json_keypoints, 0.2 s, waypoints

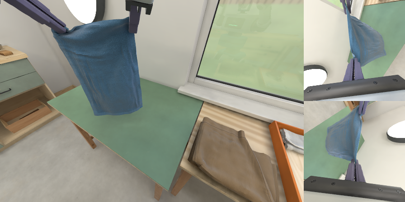R 543 56 482, 68 24 -69, 71 3 71, 3. L 534 269 484, 70 -19 -69, -70 -4 -71, 3. Base. Head 0 41. Camera 154 0 529, 75 0 -66, 0 -100 0
{"right": {"points": [461.7, 27.6, 565.0, 535.2, 55.9, 473.8, 551.5, 56.5, 490.0]}, "left": {"points": [449.6, 291.8, 566.2, 525.7, 269.0, 475.4, 542.1, 269.9, 491.9]}, "base": [0.0, 0.0, 0.000], "head": [0.001, 0.720]}

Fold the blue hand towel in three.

{"right": {"points": [461.7, 26.9, 565.3, 536.2, 55.4, 475.0, 550.3, 56.0, 489.1]}, "left": {"points": [449.9, 291.4, 566.1, 527.1, 269.2, 476.5, 541.2, 269.9, 490.6]}, "base": [0.0, 0.0, -0.001]}
